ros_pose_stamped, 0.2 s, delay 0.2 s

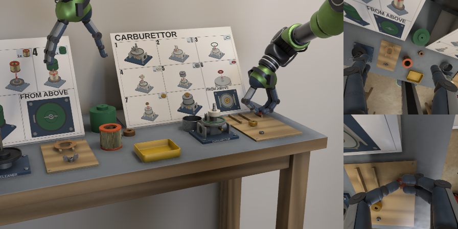R 581 -313 14, 1 8 -100, -19 -98 -8, 5, tips 0 -12 129, 12 11 130, -12 11 130. L 716 220 239, 4 0 -100, 0 -100 0, 126, tips 0 75 145, 12 -74 147, -12 -74 147. Base. Camera -308 627 423, 79 -54 -31, -57 -82 -1
right_pose: {position: {x: 0.5808, y: -0.3127, z: 0.0137}, orientation: {x: -0.995, y: 0.097, z: -0.003, w: 0.039}}
right_gripper: {position: 0.0053}
right_thumb: {thumb_x: 0.0000, thumb_y: -0.0117, thumb_z: 0.1289}
right_index: {index_x: 0.0115, index_y: 0.0107, index_z: 0.1301}
right_middle: {middle_x: -0.0115, middle_y: 0.0107, middle_z: 0.1299}
left_pose: {position: {x: 0.7157, y: 0.2201, z: 0.2387}, orientation: {x: 1.000, y: 0.000, z: 0.020, w: 0.000}}
left_gripper: {position: 0.1261}
left_thumb: {thumb_x: 0.0000, thumb_y: 0.0752, thumb_z: 0.1454}
left_index: {index_x: 0.0115, index_y: -0.0741, index_z: 0.1465}
left_middle: {middle_x: -0.0115, middle_y: -0.0741, middle_z: 0.1465}
base: {forward: 0.0000, left: 0.0000, turn_left: 0.000}

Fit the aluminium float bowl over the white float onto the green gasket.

right_pose: {position: {x: 0.5814, y: -0.3128, z: 0.0128}, orientation: {x: -0.995, y: 0.097, z: -0.003, w: 0.039}}
right_gripper: {position: 0.0151}
right_thumb: {thumb_x: 0.0000, thumb_y: -0.0165, thumb_z: 0.1289}
right_index: {index_x: 0.0115, index_y: 0.0164, index_z: 0.1300}
right_middle: {middle_x: -0.0115, middle_y: 0.0156, middle_z: 0.1298}
left_pose: {position: {x: 0.7158, y: 0.2201, z: 0.2387}, orientation: {x: 1.000, y: 0.000, z: 0.019, w: 0.000}}
base: {forward: 0.0000, left: -0.0001, turn_left: 0.000}
